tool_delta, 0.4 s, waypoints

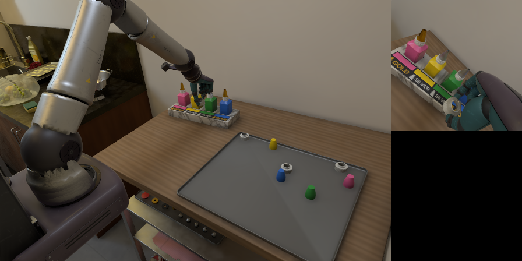R -35 497 1023, 0 100 -1, 46 1 89, 18, tips 15 23 124, 16 67 125, 7 45 62, -10 43 56, -22 42 51. Base. Camera 627, -6 53 85, 99 11 0

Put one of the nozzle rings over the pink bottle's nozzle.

R592567460500500497485t501515497i502487496m500500500r500500500l501499501 B500500500
